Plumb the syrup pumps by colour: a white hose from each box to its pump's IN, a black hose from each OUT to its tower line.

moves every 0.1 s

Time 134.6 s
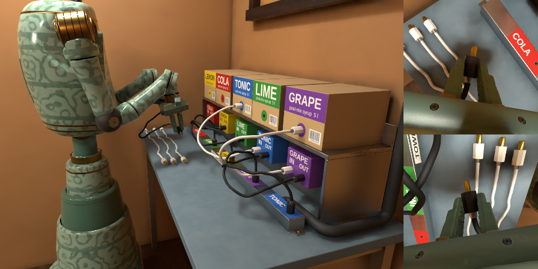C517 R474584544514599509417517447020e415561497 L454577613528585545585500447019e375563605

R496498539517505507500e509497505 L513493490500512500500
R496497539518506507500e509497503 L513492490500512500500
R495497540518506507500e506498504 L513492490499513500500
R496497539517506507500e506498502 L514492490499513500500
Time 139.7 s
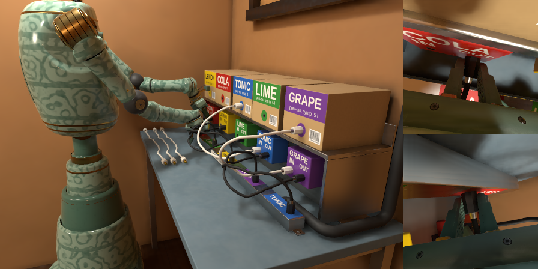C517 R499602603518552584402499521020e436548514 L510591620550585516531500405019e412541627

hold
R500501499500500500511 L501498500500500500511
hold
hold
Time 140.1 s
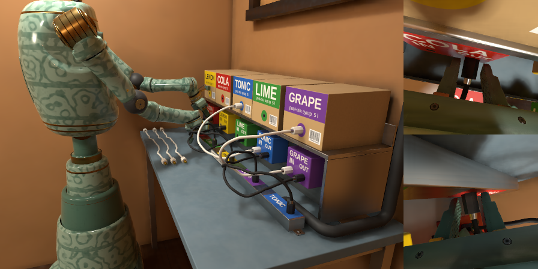C517 R499602603518551584402500521031e436548514 L510590620550585516530500405030e412540627

hold
R499499499 L498499500
R498495493 L495493499
R496491485499499500500 L491485497500499500500
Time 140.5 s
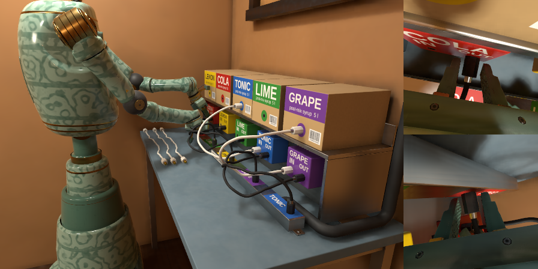C517 R499602602518552584402500521031e435549513 L510590620550585516531500405030e411541627

R494482474497496500500 L482474494500497500500
R491474466495493499500 L474465491500496500500e485507508
R488469464494491498500 L467465489501494500500e483510506
R486469467492489498500 L462468489501492500500
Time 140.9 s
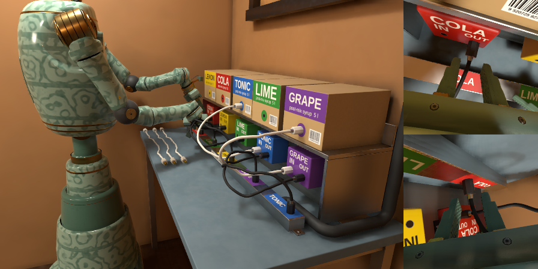C517 R495592589512557581401502513031e430556502 L499576616550585519536500407030e405544630

R480477473490487498500 L459477488500490500500
R474487479490486497500 L458486488500488500500
R469496483489486497500 L456494487500487500500
R467499485488486497500 L455498487500487501500
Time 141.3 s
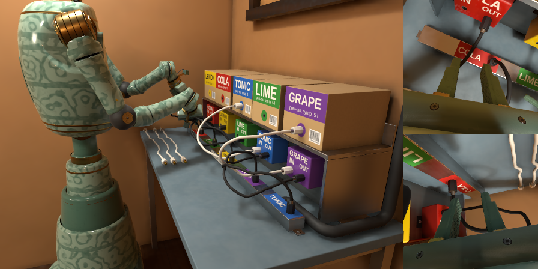C517 R486585579502567574400507496031e429558493 L483569612547584526549500413030e395552624

R467501484487487496500 L456501489500487501500e474518476
R471502480488488496500 L459503492500488500500
R480501470489491497500 L465505498501488500500
R489500460489495498500 L471508505501489501500
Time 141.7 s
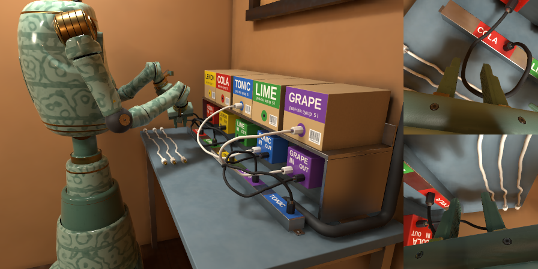C517 R473586569494581559404511476031e427559486 L464570608541584535565499424030e384559615

R498500451490498498500 L477511510500490501500
R503500446491499498500 L480513514500490501500
R504499444490500498500 L481512515500490500500
R505499443490500498500 L481512515500490500500e482501507
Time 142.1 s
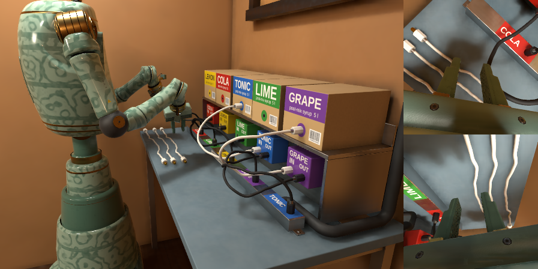C517 R473586547497589546404511473031e428558470 L455575614535585540576500435030e375561614

R505499443490500497500 L481512516500491500500
R505499444490500497500 L481512516500491500500
R504499443490500498500e496487462 L481512516500490500500
R504499446490500498500e495487466 L482512515500490500500
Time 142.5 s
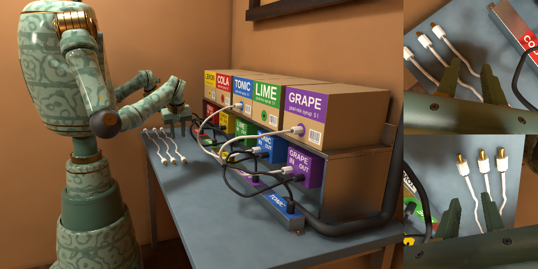C517 R475585522501594533405511472031e426553453 L446581621529585544584499446030e367561618

R505500459489500497500 L485511516500490501500
R504502474488500497500 L488510516500489501500
R503504494487499497500 L494508516501488500500
R504505510487498496500e499519540 L498507515500488500500
